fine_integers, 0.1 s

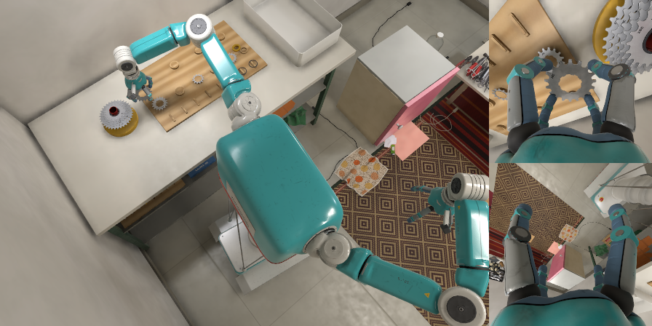R 376 -304 282, 0 0 -100, 0 100 0, 126, tips 0 -73 123, 72 0 123, 0 72 123, -72 0 123. L -228 647 117, 0 -1 -100, -93 -37 0, 71, tips 0 41 123, 42 0 123, 0 -43 123, -42 0 123. Base. Camera -237 -268 1332, 17 33 -93, 87 -49 -1
37551,-30434,28236,-38,-31404,-24,12610,0,-7258,12321,7239,0,12327,0,7240,12327,-7241,0,12327,-22786,64746,11711,25959,-17650,88,7098,0,4150,12346,4197,0,12322,0,-4288,12324,-4238,0,12282,0,0,0

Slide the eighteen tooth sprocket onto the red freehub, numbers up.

37541,-30444,28240,-39,-31407,-24,12610,0,-7253,12323,7235,0,12329,0,7235,12329,-7235,0,12329,-27776,64335,12321,26603,-16629,24,5609,0,4016,12279,3799,0,12296,0,-3892,12301,-3942,0,12241,0,0,-1
